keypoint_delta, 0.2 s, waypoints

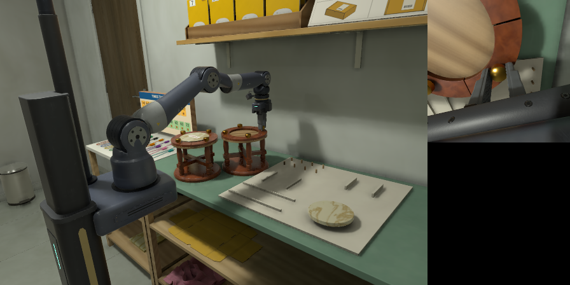R 205 384 1398, 0 100 0, 58 0 82, 25. Base. Camera 583, -2 31 95, 100 7 0

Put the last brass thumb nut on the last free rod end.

R500500500510500524491500475 B500500500
